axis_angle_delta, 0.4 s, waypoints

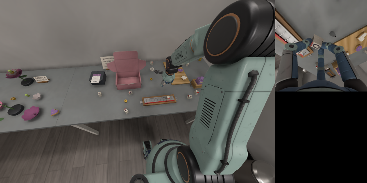R 482 -69 110, 18 -11 -98, 54 -82 20, 17, tips 0 -35 148, 7 3 147, -6 3 146. Base. Head -6 57. Camera 41 203 700, 54 -5 -84, -10 -100 0

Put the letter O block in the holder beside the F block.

position: -5.6 0.7 -0.6; rotation: -0.24 0.31 0.92 46.0; gripper: 0.3; thumb: 0.0 0.5 -0.1; index: -0.2 -0.3 -0.1; middle: 0.3 -0.4 -0.3
base: 0.0 0.0 0.0
